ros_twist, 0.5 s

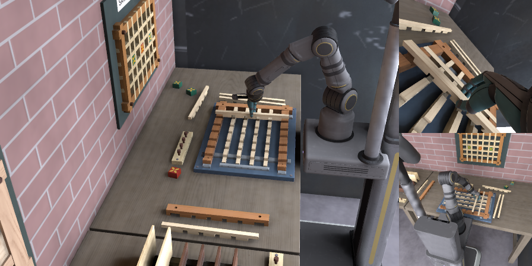R 398 -87 55, 0 0 -100, 1 -100 0, 12, tips 12 28 105, 18 52 105, 3 52 105. Base. Camera 275 1659 1072, 17 -83 -54, -98 -18 -2

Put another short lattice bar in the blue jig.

twist: {linear: {x: 0.004, y: -0.001, z: -0.018}, angular: {x: 0.00, y: 0.00, z: 0.00}}
gripper: {position: 0.008}
thumb: {thumb_x: 0.000, thumb_y: 0.000, thumb_z: 0.000}
index: {index_x: 0.000, index_y: 0.000, index_z: 0.000}
middle: {middle_x: 0.000, middle_y: 0.000, middle_z: 0.000}
cmd_vel: {linear: {x: 0.000, y: 0.000}, angular: {z: 0.000}}
